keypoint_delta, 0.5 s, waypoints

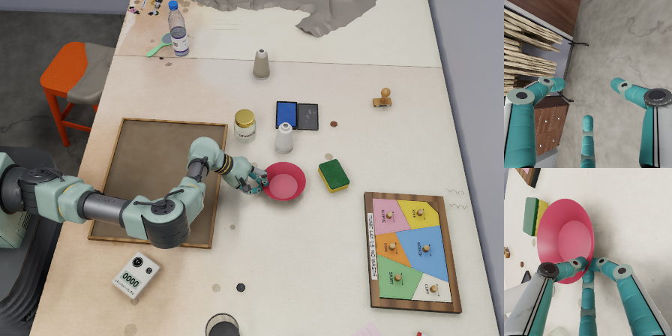R 22 1206 679, 68 73 2, -73 68 -2, 0, tips 0 -10 146, 5 4 146, -6 4 146. L -1295 1098 903, -72 61 33, 64 40 66, 73, tips 0 45 146, 39 -22 146, -39 -22 146. Base. Camera 1987, -1 85 52, 100 1 0

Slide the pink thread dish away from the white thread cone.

R498502443502497500496503499t500512494i485491490m514492490 L500500500 B500500500
